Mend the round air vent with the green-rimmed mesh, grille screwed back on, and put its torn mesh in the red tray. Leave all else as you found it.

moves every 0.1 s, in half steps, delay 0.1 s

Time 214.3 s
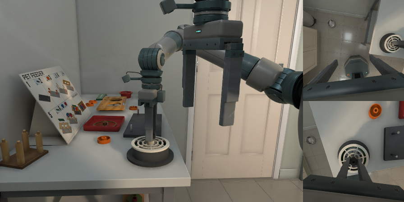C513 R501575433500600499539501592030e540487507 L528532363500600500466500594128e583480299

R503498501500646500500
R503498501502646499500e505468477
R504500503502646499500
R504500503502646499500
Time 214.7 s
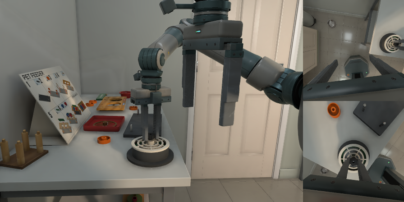C513 R501575433500600500594500534030e542481504 L528532363500600500466500594128e583480299

R504500503500646500500
R504500503500646500500e510462469
R505500502502646499500
R506500503502646499500
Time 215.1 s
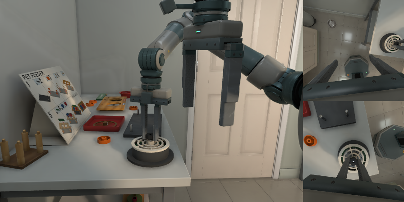C513 R500575433500600500589500454030e544475500 L528532363500600500466500594128e583480299

R506500503500646500500e512460459
R506500503500646500500
R508500502500646500500e511462458
R507500501500646500500e507474467
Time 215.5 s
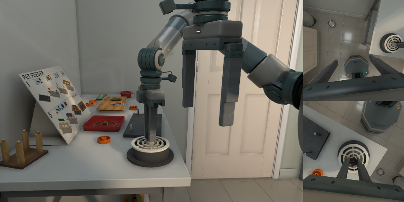C513 R500575433500600500527500404030e546468494 L528532363500600500466500594128e583480299

R507500501500646500500e500488479
R507500501500646500500e497500490
R507500501500646500500e495502496
R507500501500646500500e495504496
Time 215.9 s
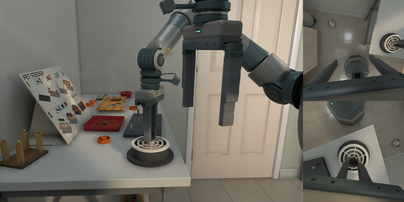C513 R500575434500600500447500415030e548464490 L528532363500600500466500594128e583480299

R506500499500646500500e495504496
R506500499500642500500e493510504
R506500499500634500500e487524518
R506500499500608500500e484532525
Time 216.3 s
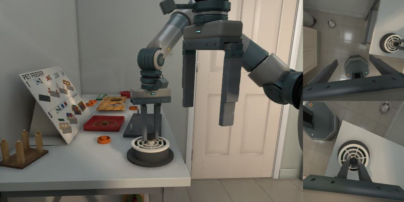C513 R500575434500600500402500480030e548464490 L528532363500600500466500594128e583480299

R505500497500568500500
R505500497500532500500
hold
hold
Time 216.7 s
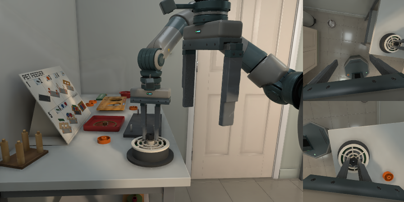C513 R501575434500600500402500519030e547467493 L528532363500600500466500594128e583480299

hold
R505500497500490500513e489522513
R505500497500478500500e484536525
R504498498500454500500
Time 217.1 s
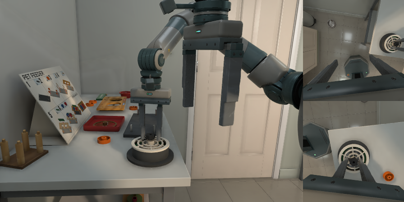C513 R501575434500600500402500518043e546468494 L528532363500600500466500594128e583480299

R502498499500428500500
R502496499500398500500e482540526
R502498499500376500500
R502496499500362500500
